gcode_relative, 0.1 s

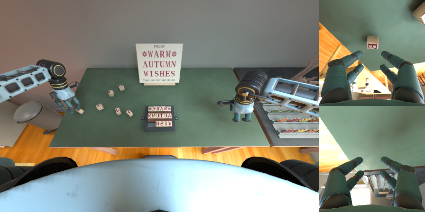R 342 -381 119, -4 -39 -92, 99 -12 1, 39, tips 18 -27 131, 19 27 131, -19 28 131, -19 -27 131. L 400 488 71, -36 15 -92, -39 -92 0, 39, tips 18 28 131, 19 -28 131, -19 -28 131, -19 28 131. Base. Head 0 60. Camera 119 0 586, 50 0 -87, 0 -100 0

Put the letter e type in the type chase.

T1 G91 G1 X0.0 Y0.0 Z0.0 A0.0 B0.0 C0.0 S39.4
T2 G91 G1 X0.0 Y-0.8 Z-6.7 A0.0 B0.0 C0.0 S39.1
